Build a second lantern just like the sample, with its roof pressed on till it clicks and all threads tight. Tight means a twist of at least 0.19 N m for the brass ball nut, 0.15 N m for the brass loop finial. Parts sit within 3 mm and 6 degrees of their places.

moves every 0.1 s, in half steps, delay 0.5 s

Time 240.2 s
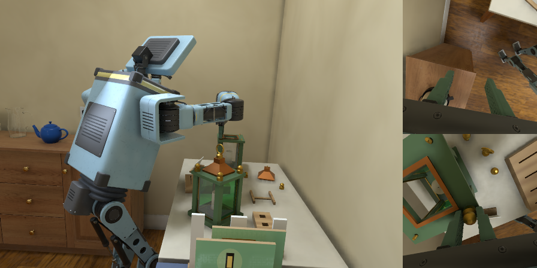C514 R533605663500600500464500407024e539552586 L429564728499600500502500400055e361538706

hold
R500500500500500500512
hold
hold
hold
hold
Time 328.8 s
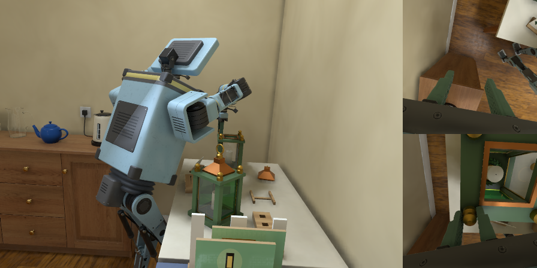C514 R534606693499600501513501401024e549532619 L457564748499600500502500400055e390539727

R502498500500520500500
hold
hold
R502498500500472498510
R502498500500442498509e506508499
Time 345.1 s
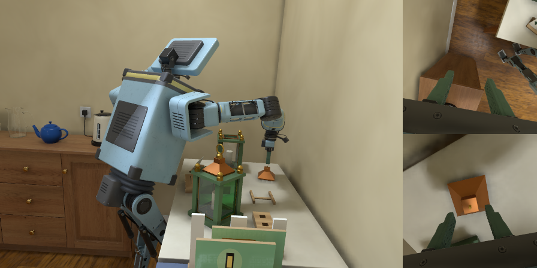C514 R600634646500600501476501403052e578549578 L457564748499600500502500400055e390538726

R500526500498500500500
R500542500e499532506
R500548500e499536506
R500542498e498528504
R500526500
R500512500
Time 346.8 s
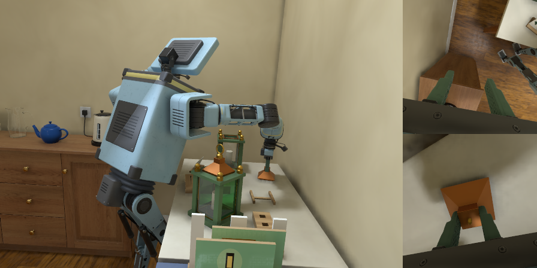C514 R600646646500600500475500403031e578557581 L457564748499600500502500400055e390538726

R498468500
R499440506
R493416513500498500500
R488402527500496500500e494446505
R481400538500496500500
R476402548500496500500
R475404555500496500500
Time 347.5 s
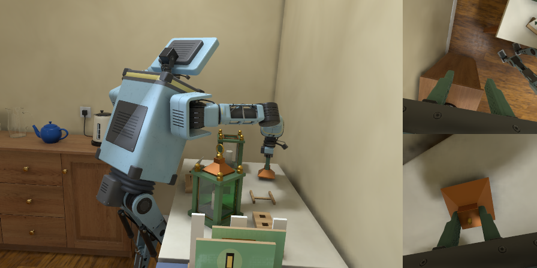C514 R600639647500600500475500403031e578554579 L457564748499600500502500400055e390538726

R473406559500494500500
R473406559500494500500e472460549
R473406557500494500500e469460551
R471406557500494500500e464464549
R461412554500494500500e463466552
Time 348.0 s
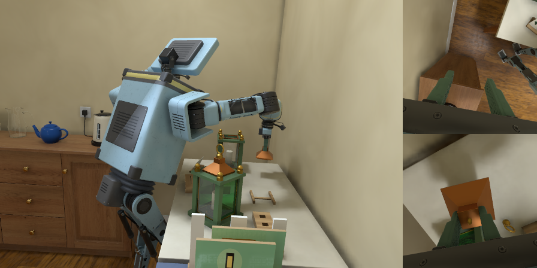C514 R596615655500600501478501402031e577544582 L457564748499600500502500400055e390538726

R446418549500494500500e462462542
R425434537502492500500
R406456523500490500500
R396472509500490500500
R396494501500490500500
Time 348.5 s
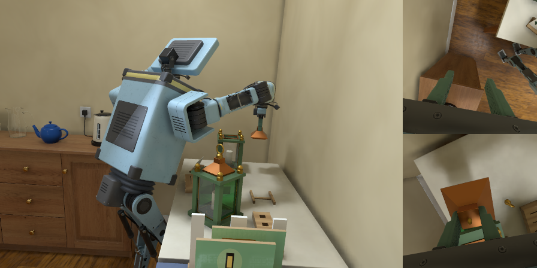C514 R586588672499600500484500401031e567532598 L457564748499600500502500400055e390538726

R401518497500492502500e493482495
R415538496500494502500e496494502
R444552497500496500500
R472558499
R492548499500498502500
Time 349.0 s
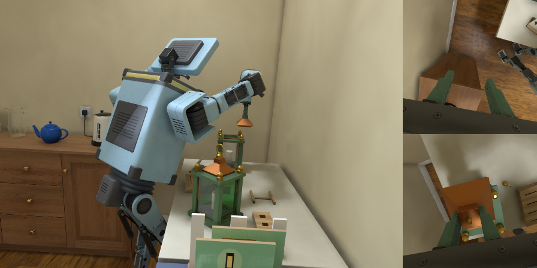C514 R565577677500600501492501400031e562525601 L457564748499600500502500400055e390538726

R500528500
R500512500500500500500
hold
hold
hold
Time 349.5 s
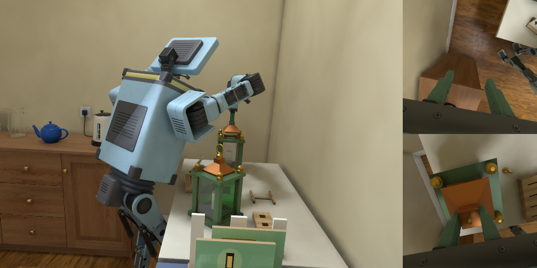C514 R549589677500600501496501400031e562525601 L457564748499600500502500400055e390538726

hold
R500502500
R500506500
R500508500
R500510500
R500510500
R500510498
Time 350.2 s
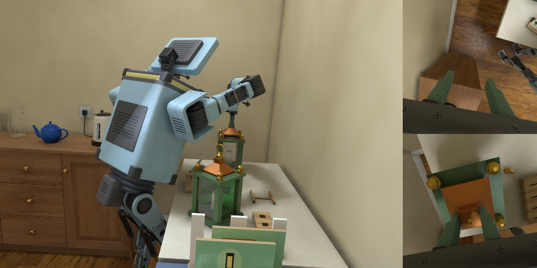C514 R549592677500600501496501400031e562527602 L457564748499600500502500400055e390538726

R500510498500502500500
R500510500
R500510500
R500506500
R500502500
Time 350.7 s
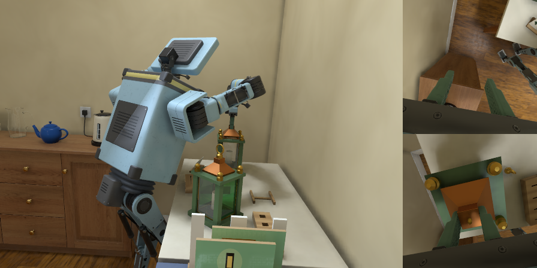C514 R549595677500600501496501400031e563529602 L457564748499600500502500400055e389538726

R500500500
hold
hold
hold
hold
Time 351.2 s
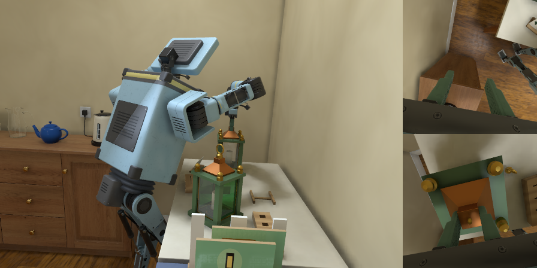C514 R549597677500600501496500400031e563529602 L457564748499600500502500400055e389538726

hold
R500500500500500500516
hold
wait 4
R502488500
R500474500
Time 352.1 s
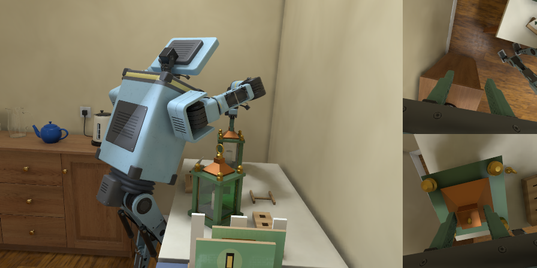C514 R549597677500600500496500400047e563529602 L457564748499600500502500400055e390538726

R500450500
R500434496500498500500
R502434478500488500500
R504450457500474500483
R508490437500464500500e527490443
R509530425500458500500e536506432
R511554419498452500500e540522432
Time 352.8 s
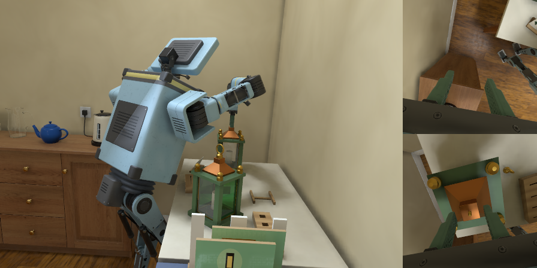C514 R549589677500600501496501400047e563527601 L457564748499600500502500400055e390538726

R509556419498450500500e538528430
R509564421500454500500e532530435
R507576425498458500500
R506578437500464500500
R505590445498468502500
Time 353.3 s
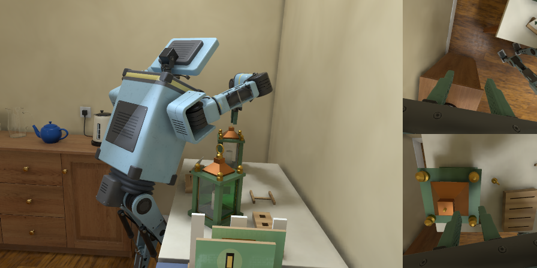C514 R551587660500600501530501405030e570525585 L457564748499600500502500400055e390538726

R506594459500476500500
R503596470500482500500e511542489
R502596480500488500500e508540499
R501590488500494500500e505542510
R501576494
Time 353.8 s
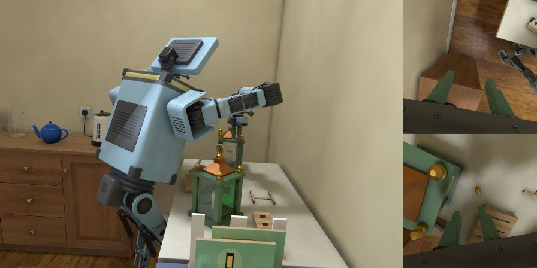C514 R553608641500600500563501422030e578536570 L457564748499600500502500400055e389538726

R500562496500498500500
R500540500
R500524502
R500512502
R500504500
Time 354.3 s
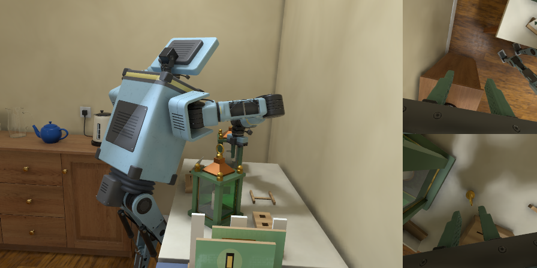C514 R554630636500600500570500429030e580545570 L457563748500600500502500400055e389538726

hold
hold
R500508500
R500520500
R500536498
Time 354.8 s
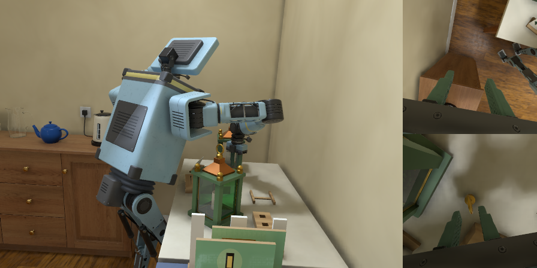C514 R554638636500600500571500429030e580551572 L457564748499600500502500400055e389538726

R500546500e497520516
R500548500
R500542500
R500532500
R500520500
hold
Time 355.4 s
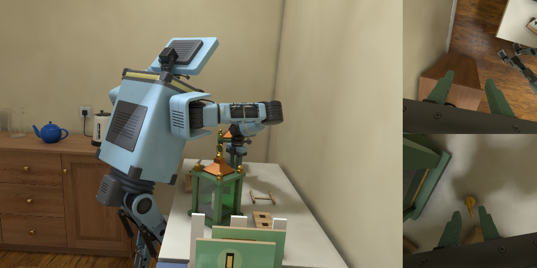C514 R554644636500600500571500429030e580554573 L457564748499600500502500400055e390538726

hold
R502500500500500500470
hold
hold
hold
